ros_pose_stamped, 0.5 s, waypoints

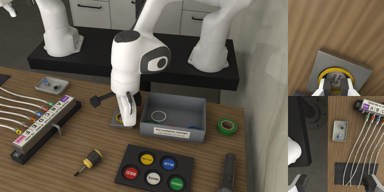R 365 -295 1086, 2 16 -99, 100 -4 1, 80. L 517 66 802, 11 -6 -99, -92 -39 -7, 13. Camera 1116 232 1423, -75 -12 -65, -17 99 1
right_pose: {position: {x: 0.3655, y: -0.2947, z: 1.0860}, orientation: {x: -0.720, y: -0.689, z: -0.062, w: 0.050}}
right_gripper: {position: 0.0800}
left_pose: {position: {x: 0.5172, y: 0.0660, z: 0.8022}, orientation: {x: -0.832, y: 0.551, z: -0.060, w: 0.006}}
left_gripper: {position: 0.0131}

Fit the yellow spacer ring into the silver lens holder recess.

right_pose: {position: {x: 0.3655, y: -0.2947, z: 1.0859}, orientation: {x: -0.720, y: -0.689, z: -0.062, w: 0.050}}
left_pose: {position: {x: 0.5188, y: 0.0646, z: 0.7968}, orientation: {x: -0.834, y: 0.552, z: 0.000, w: 0.004}}
left_gripper: {position: 0.0160}
